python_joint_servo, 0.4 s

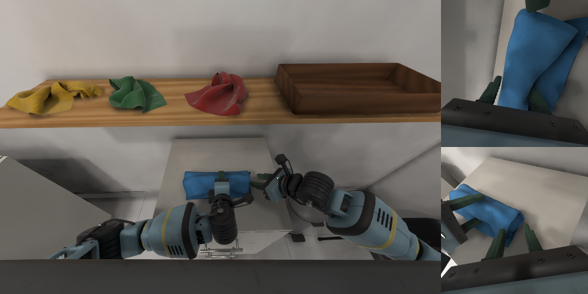R joints 44 46 -43 126 -142 57 13, 459 -136 822, 51 50 -70, 69 -72 -1, 37. L joints 58 13 -81 106 -26 -90 -9, 473 -3 794, 87 2 -48, -48 -2 -87, 54. Torso joints 419. Base. Head 0 49. Camera 185 0 1324, 66 0 -75, 0 -100 0
right.servo_j([0.771, 0.804, -0.747, 2.192, -2.473, 0.989, 0.230])
right.gripper.move(0.037)
left.servo_j([1.017, 0.224, -1.407, 1.858, -0.452, -1.578, -0.150])
left.gripper.move(0.054)
torso.move(0.419)
base.move(0.000, 0.000, 0.000)
head.move(0.002, 0.851)

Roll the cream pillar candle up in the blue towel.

right.servo_j([0.772, 0.804, -0.747, 2.191, -2.472, 0.988, 0.229])
left.servo_j([1.008, 0.222, -1.402, 1.981, -0.417, -1.694, -0.202])
left.gripper.move(0.074)
head.move(0.002, 0.849)
